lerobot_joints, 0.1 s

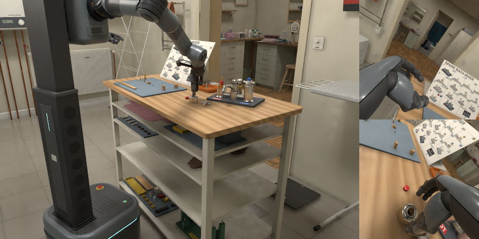R joints -33 87 -3 115 96 -26 -33, 393 -433 914, -1 0 -100, 83 56 -1, 66, tips 17 6 124, 27 87 125, 6 88 125, -13 40 66. L joints 1 72 -3 96 131 -36 11, 588 358 1109, 19 -91 -38, -98 -21 0, 19, tips 17 -22 124, 26 -71 125, 6 -44 75, -13 -40 67. Torso joints 780. Base. Camera -808 -1313 1288, 73 60 -34, 63 -78 -1
{"right_j1.pos": -33.3, "right_j2.pos": 87.1, "right_j3.pos": -2.5, "right_j4.pos": 115.0, "right_j5.pos": 96.5, "right_j6.pos": -25.7, "right_j7.pos": -33.0, "right_grip.pos": 68, "right_thumb_x.pos": 16.9, "right_thumb_y.pos": 5.6, "right_thumb_z.pos": 124.1, "right_index_x.pos": 27.3, "right_index_y.pos": 87.4, "right_index_z.pos": 124.9, "right_middle_x.pos": 5.6, "right_middle_y.pos": 87.9, "right_middle_z.pos": 124.5, "right_ring_x.pos": -13.1, "right_ring_y.pos": 39.9, "right_ring_z.pos": 66.3, "left_j1.pos": 0.6, "left_j2.pos": 71.8, "left_j3.pos": -2.7, "left_j4.pos": 95.7, "left_j5.pos": 131.5, "left_j6.pos": -36.3, "left_j7.pos": 11.1, "left_grip.pos": 20, "left_thumb_x.pos": 16.5, "left_thumb_y.pos": -21.6, "left_thumb_z.pos": 123.7, "left_index_x.pos": 25.7, "left_index_y.pos": -71.1, "left_index_z.pos": 125.0, "left_middle_x.pos": 5.6, "left_middle_y.pos": -43.5, "left_middle_z.pos": 74.9, "left_ring_x.pos": -13.1, "left_ring_y.pos": -40.3, "left_ring_z.pos": 66.7, "t1.pos": 779.8, "forward.pos": 0.0, "left.pos": 0.0, "turn_left.pos": 0.0}

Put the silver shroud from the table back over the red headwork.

{"right_j1.pos": -33.4, "right_j2.pos": 87.1, "right_j3.pos": -2.6, "right_j4.pos": 115.0, "right_j5.pos": 96.3, "right_j6.pos": -25.5, "right_j7.pos": -32.8, "right_grip.pos": 68, "right_thumb_x.pos": 16.9, "right_thumb_y.pos": 5.7, "right_thumb_z.pos": 124.1, "right_index_x.pos": 27.8, "right_index_y.pos": 87.5, "right_index_z.pos": 124.9, "right_middle_x.pos": 5.6, "right_middle_y.pos": 87.4, "right_middle_z.pos": 125.0, "right_ring_x.pos": -13.3, "right_ring_y.pos": 40.0, "right_ring_z.pos": 65.6, "left_j1.pos": 0.7, "left_j2.pos": 71.7, "left_j3.pos": -2.8, "left_j4.pos": 95.6, "left_j5.pos": 131.4, "left_j6.pos": -36.4, "left_j7.pos": 11.1, "left_grip.pos": 20, "left_thumb_x.pos": 16.7, "left_thumb_y.pos": -20.8, "left_thumb_z.pos": 123.5, "left_index_x.pos": 26.0, "left_index_y.pos": -71.6, "left_index_z.pos": 124.8, "left_middle_x.pos": 5.6, "left_middle_y.pos": -43.5, "left_middle_z.pos": 75.0, "left_ring_x.pos": -13.2, "left_ring_y.pos": -39.8, "left_ring_z.pos": 66.3, "t1.pos": 779.8, "forward.pos": 0.0, "left.pos": 0.0, "turn_left.pos": 0.0}
